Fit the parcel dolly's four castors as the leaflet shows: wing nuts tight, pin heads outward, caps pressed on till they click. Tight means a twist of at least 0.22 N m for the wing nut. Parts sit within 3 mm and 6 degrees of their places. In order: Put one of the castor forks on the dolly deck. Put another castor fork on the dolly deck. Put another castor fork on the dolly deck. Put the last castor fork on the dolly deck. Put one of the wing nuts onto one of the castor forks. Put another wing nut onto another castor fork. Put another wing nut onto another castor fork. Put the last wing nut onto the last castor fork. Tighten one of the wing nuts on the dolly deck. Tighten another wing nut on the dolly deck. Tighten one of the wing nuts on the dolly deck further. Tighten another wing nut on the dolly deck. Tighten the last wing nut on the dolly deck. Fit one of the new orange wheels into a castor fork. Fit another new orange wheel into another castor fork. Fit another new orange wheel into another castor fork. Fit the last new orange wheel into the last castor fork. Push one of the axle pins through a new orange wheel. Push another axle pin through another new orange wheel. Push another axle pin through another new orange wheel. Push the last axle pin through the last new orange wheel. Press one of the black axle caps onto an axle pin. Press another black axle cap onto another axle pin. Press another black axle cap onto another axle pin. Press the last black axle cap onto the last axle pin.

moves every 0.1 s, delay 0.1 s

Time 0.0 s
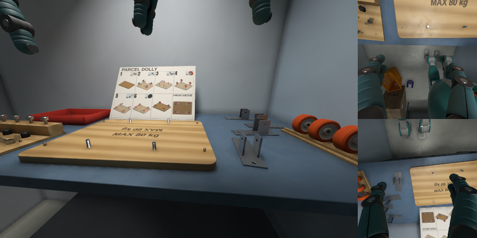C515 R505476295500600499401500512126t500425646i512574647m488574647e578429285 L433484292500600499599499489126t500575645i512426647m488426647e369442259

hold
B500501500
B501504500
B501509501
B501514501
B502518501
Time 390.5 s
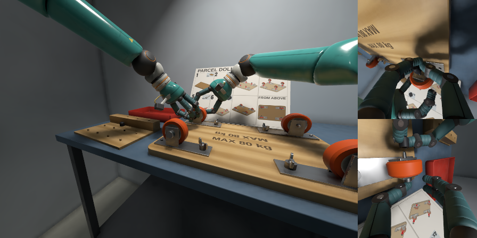C515 R520521376431570521438429532021t500480645i512518647m488519647e576487291 L509523357565574516441536572001t500512645i512503643m488484646e421445305

L504500505501500499500
L505500508
L504500508
L503500505
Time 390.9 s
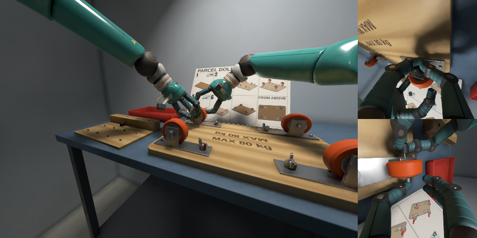C515 R520521376431570521438429532021t500480645i512518647m488519647e576487291 L511523359566574517441536572001t500512645i512503643m488484646e423447306

L501500502
hold
Rt500499500
hold
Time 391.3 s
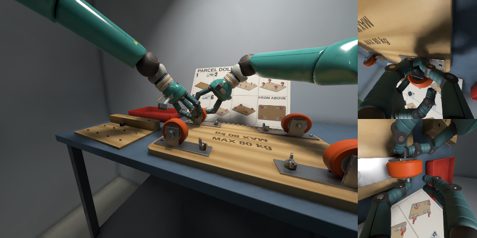C515 R520521376431570521438429532021t500480645i512518647m488519647e576487291 L511523360566573517441536572001t500512645i512503643m488484646e424448306

hold
Lt500495498i500501499m500507497
Lt500499500i500501500m500501500
Lt500502500i500498500m500499500
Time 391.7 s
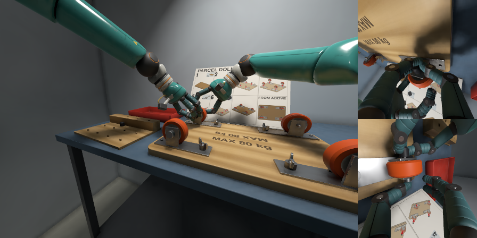C515 R520521376431570521438429532022t500479645i512518647m488519647e576487291 L511523360566573517441536572002t500512645i512503643m488484646e424448306

Lt500503500i500497500m500498500
Rt500500501 Lt500504500i500496500m500497500
Lt500507500i500488502m500494500
Lt500505500i500483502m500495500
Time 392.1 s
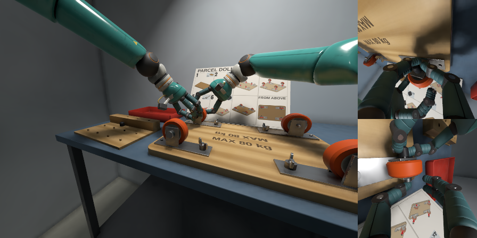C515 R520521376431570521438429532022t500480646i512518647m488519647e576487291 L511523360566573517441536572008t500516645i512499643m488481647e423448306

Li500485502m500499500
Li500490502m500503500
hold
Rt500500499 Lt500502501i500497501
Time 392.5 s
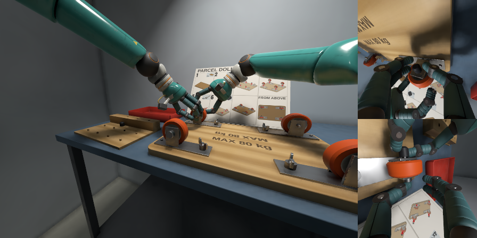C515 R520521376431570521438429532022t500480646i512518647m488519647e576487291 L511523360566573517441536572020t500519645i512483646m488479647e424448306

hold
hold
Lt500502501
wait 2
Rt500501500 L499499496498497500500t500503501
L497498488494492499500
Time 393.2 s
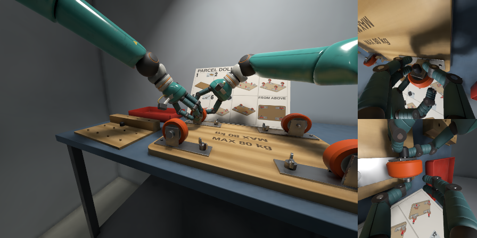C515 R520521376431570521438429532022t500480645i512518647m488519647e576487291 L511523360566573517441536572021t500519645i512482647m488481647e424448306

L499496485489488497500t500501500
L505492490485483496500t500499499
L509492496484482496500
Rt500499500 L511493500487485497500
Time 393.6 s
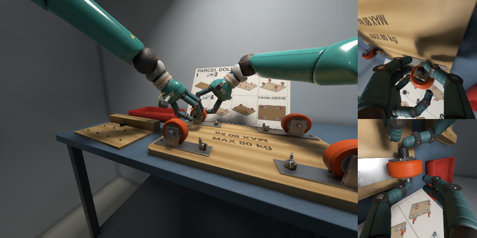C515 R520521376431570521438429532021t500480645i512518647m488519647e576487291 L511521355566573518431548554023t500521646i512482647m488481647e424442305

R499500499 L508496503491491498500
R498500497 L505498505
R498500495 L503500506
R496500493 L504499508501500500500
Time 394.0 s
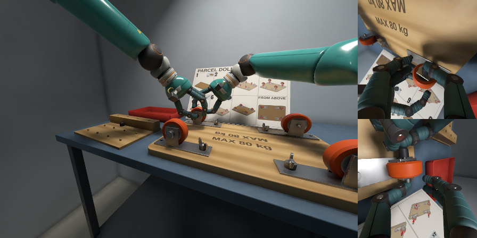C515 R520521376431570521438429532022t500480645i512518647m488519647e577487291 L515520356566574517426558536022t500521645i512482647m488481647e428440305

R494501491 L504498510t500500501
R493501489 L505497512
R492501488 L506496513
R491501487t500499501 L506495514
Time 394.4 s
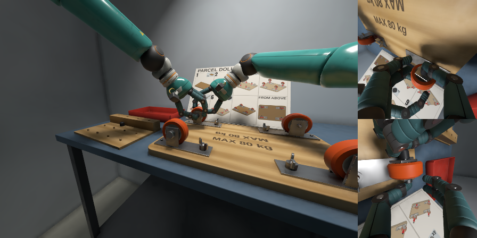C515 R520520375432570523437429531021t500481645i512518647m488519647e580489290 L515521357565575515426557534019t500518644i512482647m488481647e429441305

R490501487 L506494514t500504502
L507494514
Lt500506503
hold
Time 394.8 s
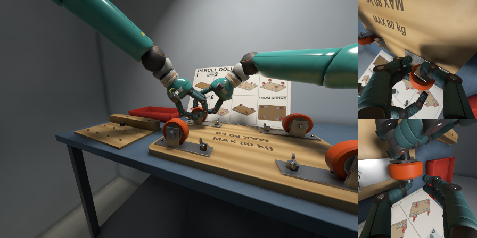C515 R521520374433570524437429530021t500481646i512518647m488519647e581489289 L515521357564575514425557534018t500517644i512482647m488481647e430441305

Rt500498500 Lt500507503
Lt500508504
R490502490 L505494512
R492502495 L502494507t500509504
R493502499 L500495503t500509503
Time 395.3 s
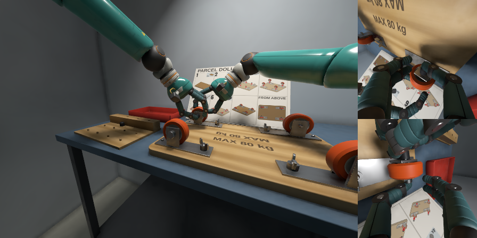C515 R521520374433570524437429530021t500480645i512518647m488519647e580489289 L515521357564575515425557534019t500518645i512482647m488481647e430440305

R496502503 L498497499
R499501505 L497498497
R501500506 L496500495
R502500505 L497501495t500501500
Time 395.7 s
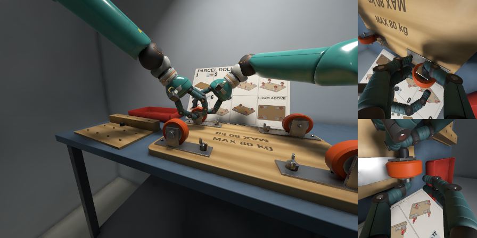C515 R520521376431570521437429531022t500479646i512518647m488519647e576487291 L515519356565574517426557535026t500524648i512482647m488481647e428439305

Rt500501500 Lt500496498
Lt500494498
Lt500495498
hold
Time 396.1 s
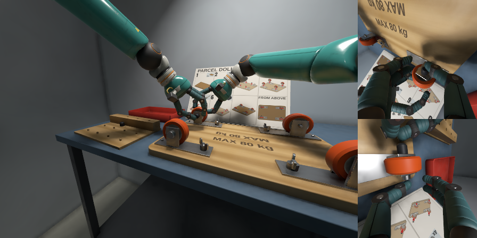C515 R521521377431570521438429532022t500479646i512518647m488519647e575486292 L514519354566574517426557536024t500523646i512482647m488481647e427438304

R500491501 L497494499502503501500
R501474502 L492484499506507504500t500499500
R501461502 L486481501512513507500
R501457500 L480487503516519510500
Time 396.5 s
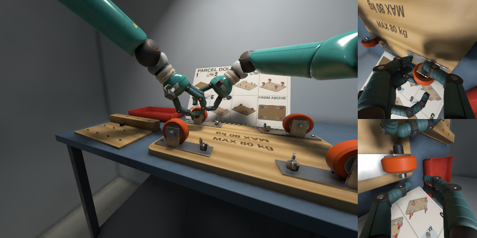C515 R521515378431569521438429532022t500480646i512518647m488519647e575483292 L512516354564575517427554542022t500520645i512482647m488481647e426436303

R500467500 L475494504517522512500
R500485500 L474497504517523512500
R500497500 L474498505516524512500
L474498505516525512500
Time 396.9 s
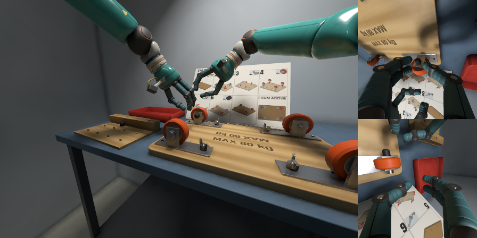C515 R521502378431570521437429532022t500480646i512518647m488519647e574476294 L502513355557580517439527574021t500520646i512482647m488481647e420433300

L473499504515525512500
L473500504514525512500
L474501505514526512500
L474501505513526512500
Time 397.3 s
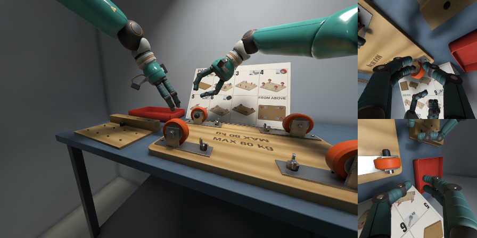C515 R521502378431570521438429532022t500480646i512518647m488519647e574476294 L490512357548586517469499595021t500520646i512482647m488481647e415433299

L474501505512526512500
L473501504512527512500e492499496
L474501504511527512500
L474501504510528512500
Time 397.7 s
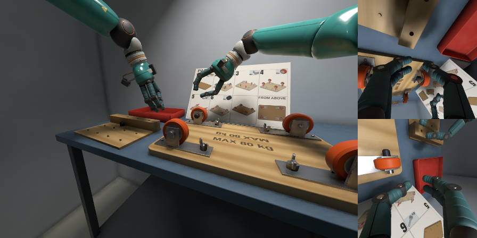C515 R521502378431570521438429532022t500480646i512518647m488519647e574476294 L478513358538591516511478597021t500520646i512482647m488481647e410434297

L474503504509528512500
L474503505509528512500
L474503505508528512500
L474503504507529512500
